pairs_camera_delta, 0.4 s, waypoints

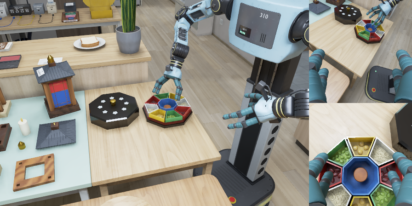R 60 -44 1270, -30 95 1, -87 -28 41, 105, tips 19 -60 131, 19 60 131, -19 58 132, -19 -58 132. L 284 25 866, -54 8 84, 69 -53 49, 112, tips 19 66 131, 19 -66 131, -19 -66 131, -19 66 131. Base. Camera 1611, 0 -82 -57

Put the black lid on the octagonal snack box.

R: position x=+0 y=-6 z=-5 rotation rx=+0.0 ry=+0.0 rz=+0.0 grip=+1 thumb thumb_x=+0 thumb_y=+0 thumb_z=+0 index index_x=+0 index_y=-1 index_z=+0 middle middle_x=+0 middle_y=+2 middle_z=-1 ring ring_x=+0 ring_y=-2 ring_z=-1 | L: position x=+0 y=+0 z=+0 | base forward=+0 left=+0 turn_left=+0.0
